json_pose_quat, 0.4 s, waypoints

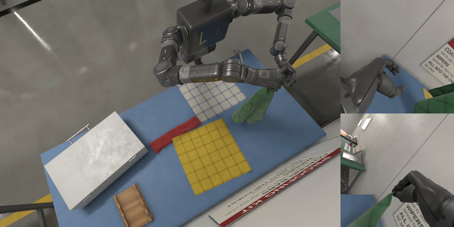R 587 -44 1312, 33 47 -81, 47 66 58, 0, tips 14 44 124, 22 50 126, 5 44 124, -10 43 56, -22 42 51. L 526 228 1014, 54 -81 -24, -83 -55 0, 40, tips 15 -20 124, 23 -75 126, 6 -74 125, -10 -40 66, -21 -39 59. Base. Camera 760 -576 2019, -36 13 -92, 48 88 -6
{"right": {"position": [0.587, -0.044, 1.312], "rotation": [0.091, 0.290, 0.907, 0.291], "gripper": 0.000, "thumb": [0.014, 0.044, 0.124], "index": [0.022, 0.050, 0.126], "middle": [0.005, 0.044, 0.124], "ring": [-0.010, 0.043, 0.056], "little": [-0.022, 0.042, 0.051]}, "left": {"position": [0.526, 0.228, 1.014], "rotation": [0.291, 0.694, -0.373, 0.542], "gripper": 0.040, "thumb": [0.015, -0.020, 0.124], "index": [0.023, -0.075, 0.126], "middle": [0.006, -0.074, 0.125], "ring": [-0.010, -0.040, 0.066], "little": [-0.021, -0.039, 0.059]}, "base": [0.000, 0.000, 0.000]}

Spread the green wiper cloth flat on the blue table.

{"right": {"position": [0.583, -0.047, 1.312], "rotation": [0.058, 0.186, 0.936, 0.294], "thumb": [0.019, 0.072, 0.111], "index": [0.019, 0.035, 0.119], "middle": [0.004, 0.033, 0.116], "ring": [-0.011, 0.044, 0.055], "little": [-0.022, 0.042, 0.050]}, "left": {"position": [0.530, 0.220, 1.011], "rotation": [0.311, 0.678, -0.381, 0.546], "thumb": [0.015, -0.019, 0.125], "ring": [-0.010, -0.041, 0.066], "little": [-0.022, -0.039, 0.059]}}
